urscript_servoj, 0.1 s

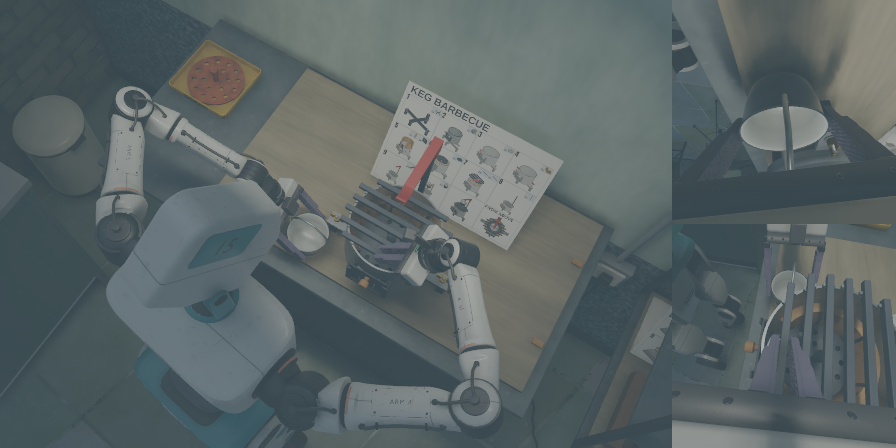R joints 122 54 -124 105 -41 61 -67, 426 -145 243, -9 57 -82, 99 15 0, 14. L joints 87 48 -114 119 75 -34 0, 403 56 68, 15 -55 -82, 96 27 0, 109. Torso joints 388. Base. Camera -79 -371 1683, 31 23 -92, 65 -76 3
servoj([2.1251, 0.9477, -2.1583, 1.8291, -0.7232, 1.0684, -1.1650]) # right
rq_move(226) # right
servoj([1.5257, 0.8384, -1.9850, 2.0807, 1.3148, -0.5932, -0.0056]) # left
rq_move(38) # left
set_torso([0.388])
set_base([0.000, 0.000, 0.0000])

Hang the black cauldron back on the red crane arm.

servoj([2.1232, 0.9488, -2.1599, 1.8305, -0.7234, 1.0687, -1.1653]) # right
rq_move(202) # right
rq_move(58) # left
